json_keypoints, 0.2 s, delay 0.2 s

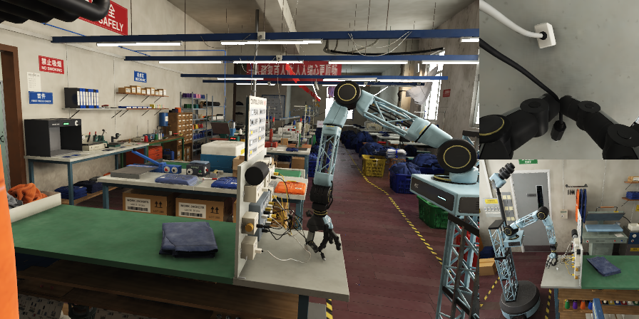R 557 -147 47, -5 -17 -98, -92 -38 11, 0, tips 0 -11 176, 30 95 176, 0 8 179, -30 94 176. Base. Camera 876 1412 702, 4 -99 -15, -100 -5 3
{"arm": {"points": [562.8, -127.3, 164.7, 566.3, -143.6, 45.5, 548.0, -151.2, 47.7], "thumb": [0.0, -10.7, 176.5], "index": [30.3, 94.7, 176.1], "middle": [0.0, 8.5, 178.8], "ring": [-30.3, 94.5, 176.0]}, "base": [0.0, 0.0, 0.000]}

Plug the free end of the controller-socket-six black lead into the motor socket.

{"arm": {"points": [550.8, -121.7, 170.0, 556.8, -137.2, 50.8, 539.8, -147.6, 53.0], "thumb": [0.0, 8.2, 167.5], "index": [30.3, 94.5, 176.2], "middle": [0.0, -20.4, 163.4], "ring": [-30.3, 94.7, 176.1]}}
